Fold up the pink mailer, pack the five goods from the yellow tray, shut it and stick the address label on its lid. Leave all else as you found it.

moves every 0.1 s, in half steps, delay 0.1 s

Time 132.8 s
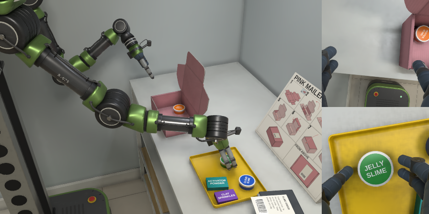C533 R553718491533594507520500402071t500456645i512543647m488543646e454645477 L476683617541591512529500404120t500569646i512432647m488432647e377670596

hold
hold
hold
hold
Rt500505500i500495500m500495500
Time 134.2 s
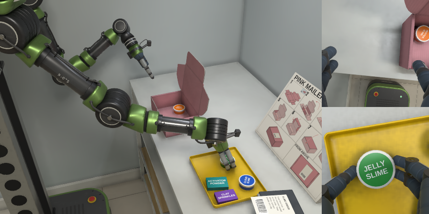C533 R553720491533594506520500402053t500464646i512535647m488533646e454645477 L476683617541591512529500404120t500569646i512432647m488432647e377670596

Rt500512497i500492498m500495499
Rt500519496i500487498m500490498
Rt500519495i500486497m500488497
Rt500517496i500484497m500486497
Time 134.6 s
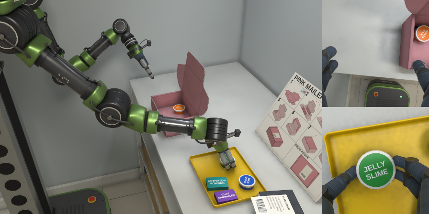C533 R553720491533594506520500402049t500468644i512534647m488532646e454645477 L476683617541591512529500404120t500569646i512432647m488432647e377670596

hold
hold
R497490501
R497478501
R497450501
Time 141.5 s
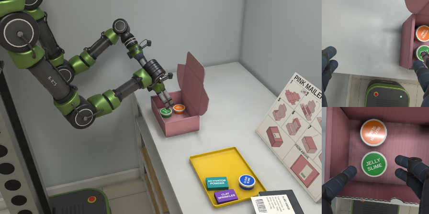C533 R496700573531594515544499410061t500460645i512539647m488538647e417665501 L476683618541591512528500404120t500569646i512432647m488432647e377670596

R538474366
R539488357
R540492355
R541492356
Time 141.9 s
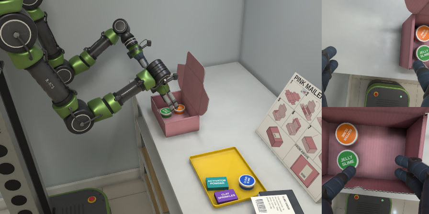C533 R502697555531594515544500410061t500460646i512539647m488538647e417666494 L476683617541591512528500404120t500569646i512432647m488432647e377670596

R543494357500502500500
R550496362500506500500
R558500364500512500500
R571502373499522502500
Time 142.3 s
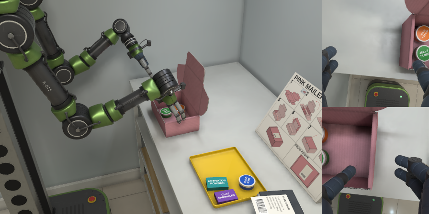C533 R509696533531594515543500410061t500460646i512539647m488538647e419666489 L476683617541591512528500404120t500569646i512432647m488432647e377670596

R582504379497530501500
R590504384498536499500
R594506386498538499500
R594506386498538499500
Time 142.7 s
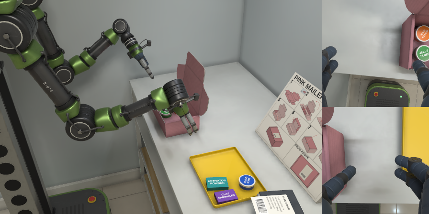C533 R522697514532594510529500404061t500460646i512539647m488538647e426664485 L476683617541591512529500404120t500569646i512432647m488432647e377670596

R594506389498540499500
R594506389498540499500
R594506389498540499500
R595506387498540499500
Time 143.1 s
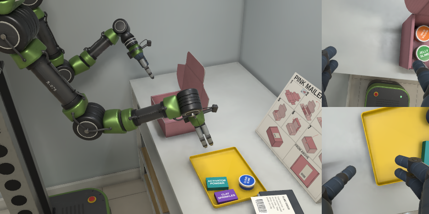C533 R539699495533594502505500400061t500460646i512539647m488538647e435659480 L476683617541591512529500404120t500569646i512432647m488432647e377670596

R594504389499540497500
R596504390499538497500
R596504390499538497500
R596504390498540499500
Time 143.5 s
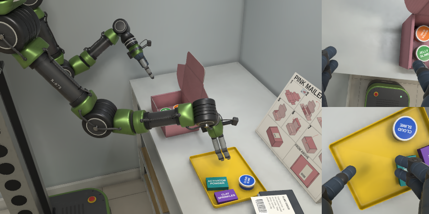C533 R552700479533594496487500401061t500460646i512539647m488538647e447651475 L476683617541591512529500404120t500569646i512432647m488432647e377670596

R590504396500538500500
R564502422500528500500
R536500454
hold
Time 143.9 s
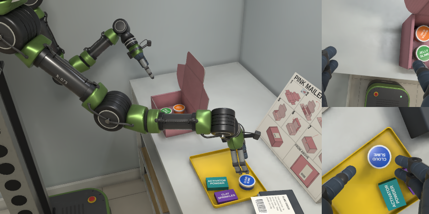C533 R565701464531594490469500405061t500460646i512539647m488538647e457641469 L476683617541591512529500404120t500569646i512432647m488432647e377670596

R502496497499502497500
hold
hold
hold
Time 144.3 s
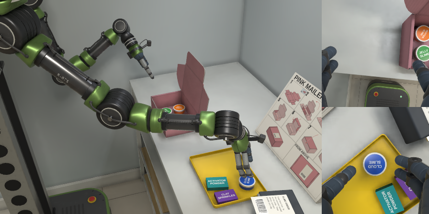C533 R566701463532594489468500405061t500460646i512539647m488538647e458640469 L476683617541591512529500404120t500569646i512432647m488432647e377670596

hold
hold
R499498502
hold
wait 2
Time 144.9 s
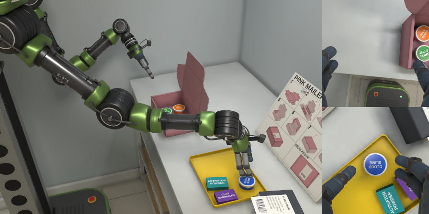C533 R566701463532594489468500405061t500460646i512539647m488538647e458640469 L476683617541591512529500404120t500569646i512432647m488432647e377670596

R495538504t500496500i500504500m500505500
R494574506t500495500i500505500
R494590506
R496580502
R496564502
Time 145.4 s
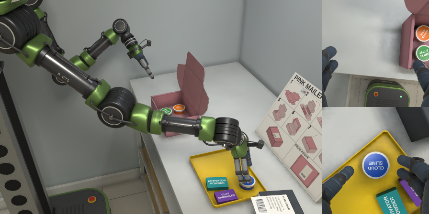C533 R566712464532594489468500405070t500456646i512543647m488543647e460638469 L476683617541591512529500404120t500569646i512432647m488432647e377670596

R496552502m500501500
R496532502
R496516500
hold
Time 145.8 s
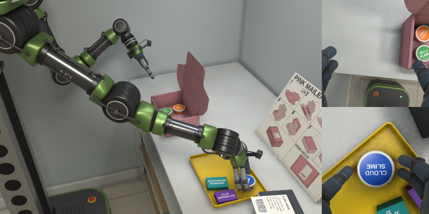C533 R566719464532594489468500405071t500455646i512543647m488543647e464632468 L476683617541591512529500404120t500569646i512432647m488432647e377670596

hold
hold
hold
hold
Rm500501500
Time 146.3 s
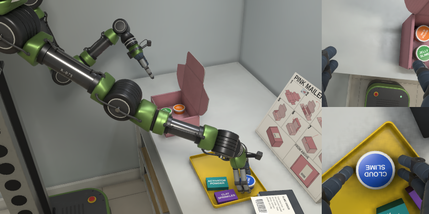C533 R566720463532594489468500405071t500456646i512543647m488543647e464632468 L476683617541591512529500404120t500569646i512432647m488432647e377670596

Rt500505500i500495500m500495500
hold
Rt500505500i500495500
R496498502t500505500i500495500m500495500
Rt500505500i500495500m500495500
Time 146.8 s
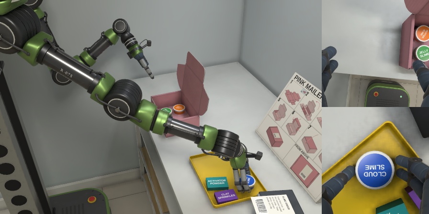C533 R566720463532594489468499405061t500461646i512538647m488540647e464632468 L476683617541591512529500404120t500569646i512432647m488432647e377670596

Rt500505500i500495500m500495500
Rt500505500i500495500m500495500
Rt500501500i500499500m500495500
Rm500495500
Rm500495500
Rm500495500
Rm500495500
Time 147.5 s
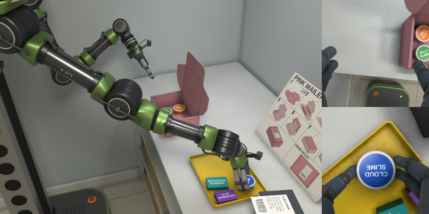C533 R566720463532594489468499405053t500464646i512535647m488534646e465632468 L476683617541591512529500404120t500569646i512432647m488432647e377670596

Rm500495500
Rt500504499i500498500m500498500
Rt500511498i500492499m500494499
Rt500517496i500487498m500488498
Rt500518495i500486497m500486497
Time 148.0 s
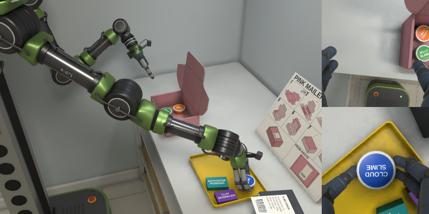C533 R566720463532594489468499405049t500468645i512534647m488533646e465632468 L476683617541591512529500404120t500569646i512432647m488432647e377670596

Ri500484497m500484497
Rt500516496
hold
R496490502
R494478501
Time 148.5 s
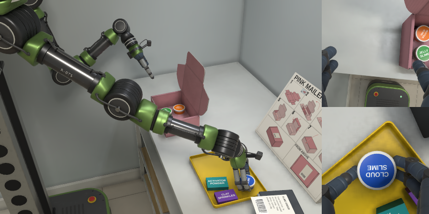C533 R566720464532594489468500405048t500469645i512534647m488533646e464632468 L476683617541591512529500404120t500569646i512432647m488432647e377670596

R496450502
R497414501
R496408500
R494432501
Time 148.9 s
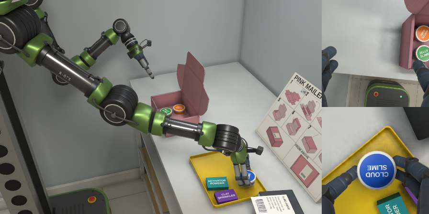C533 R566708464532594489468500405048t500469645i512534647m488533646e459639469 L476683617541591512529500404120t500569646i512432647m488432647e377670596

R496464500
hold
hold
hold
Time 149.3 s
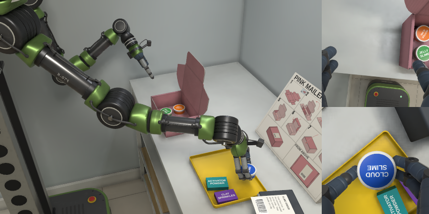C533 R566706464532594489468500405048t500469645i512534647m488533646e458640469 L476683617541591512529500404120t500569646i512432647m488432647e377670596

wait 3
R497496501
hold
hold
R474482535
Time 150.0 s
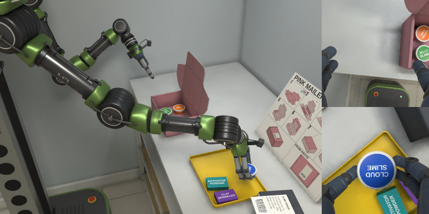C533 R566706463532594489468500405048t500469645i512534647m488533646e458640469 L476683617541591512529500404120t500569646i512432647m488432647e377670596

R448468569500498500500
R424466601
R411470614500496500500
R405478620500496500500
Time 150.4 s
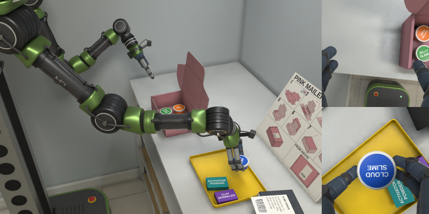C533 R557702476532594489469500405048t500469645i512534647m488533646e448651475 L476683617541591512529500404120t500569646i512432647m488432647e377670596

R405482620500494500500
R405484620
R406482618500494500500
R405482620
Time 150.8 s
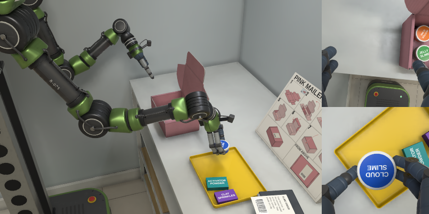C533 R543699494533594490471500404048t500469645i512534647m488533646e434660483 L476683617541591512529500404120t500569646i512432647m488432647e377670596

R403482619500494500500
R403484619
R405484620500496500500
R413486622502496501500
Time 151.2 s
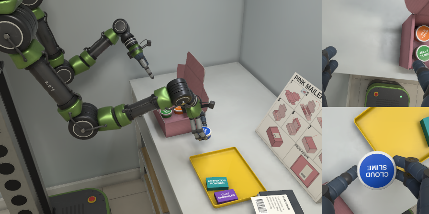C533 R529697513533594490474499403048t500469645i512534647m488533646e423665488 L476683617541591512529500404120t500569646i512432647m488432647e377670596

R421488628502496501500
R440492635
R460494642
R477498648500498500500
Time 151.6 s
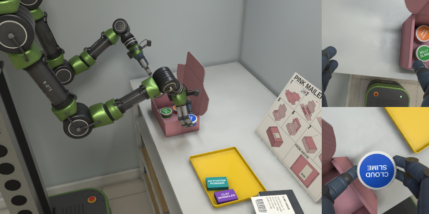C533 R519695534533594491475500403048t500469645i512534647m488533646e418666493 L476683617541591512529500404120t500569646i512432647m488432647e377670596

R489504648
R495516638t500515497i500483496m500484496
R497534620
R496564582
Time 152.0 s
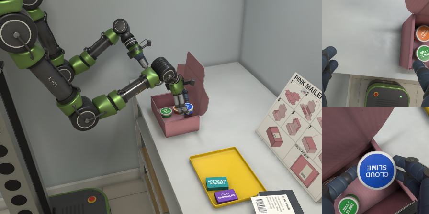C533 R518698555533594491476499403048t500468645i512534646m488532646e422663501 L476683618541591512529500404120t500569646i512432647m488432647e377670596

R498590546
R497602517
R498598503
R497580498
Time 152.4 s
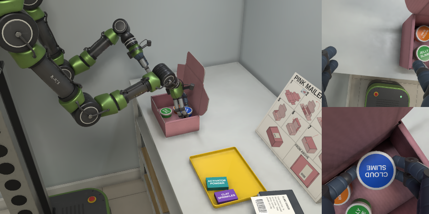C533 R518712561533594491476499403048t500468645i512533646m488532646e422663503 L476683618541591512529500404120t500569646i512432647m488432647e377670596

R498560496
R498536496
hold
hold
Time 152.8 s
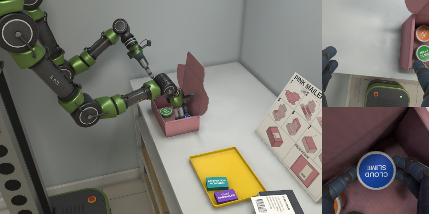C533 R518720561533594491476499403048t500468645i512533646m488532646e422663503 L476683618541591512529500404120t500569646i512432647m488432647e377670596

R498500499
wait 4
R499500497
hold
hold
Rt500512498i500489498m500489498
Rt500504499i500496499m500496499
Rt500499500i500501500m500501500
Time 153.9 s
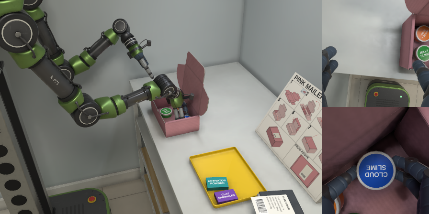C533 R518720561533594491476499403049t500467645i512533646m488532646e422663503 L476683618541591512529500404120t500569646i512432647m488432647e377670596

Rt500498500i500502500m500502500
Rt500498500i500504500m500504500
R498500499t500497500i500504500m500505500
hold
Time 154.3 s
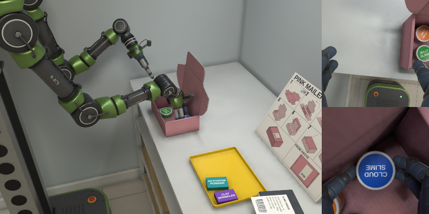C533 R518720561533594491476499403055t500464645i512537646m488535646e422663503 L476683618541591512529500404120t500569646i512432647m488432647e377670596

Ri500501500m500504501
Rm500504501
hold
R498494499
R499468497m500504500
R499436497
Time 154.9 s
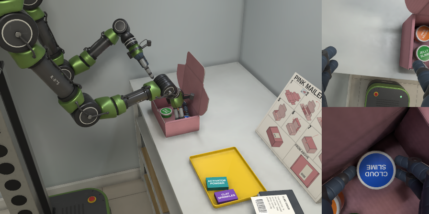C533 R518720561533594491476499403059t500462645i512538646m488538646e422663503 L476683618541591512529500404120t500569646i512432647m488432647e377670596

R500398500t500499500m500500501
R497380493m500499500
R497390463m500498500
R497416425
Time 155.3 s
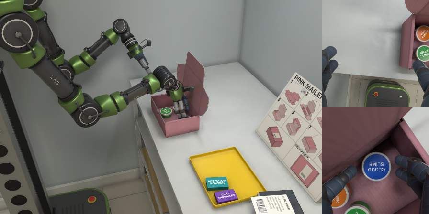C533 R518705561534594492476500403060t500461645i512538646m488539646e422663503 L476683618541591512529500404120t500569646i512432647m488432647e377670596

R495450389
R495472368
R498484358501498503500
R503492354
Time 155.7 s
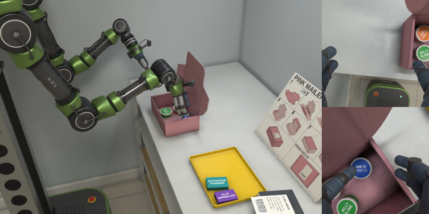C533 R518697542533594492476500403060t500461645i512538646m488538646e418666495 L476683617541591512528500404120t500569646i512432647m488432647e377670596

R514498356500494507500
R524502355499492509500
R534504357500488512500
R540506358501486514500
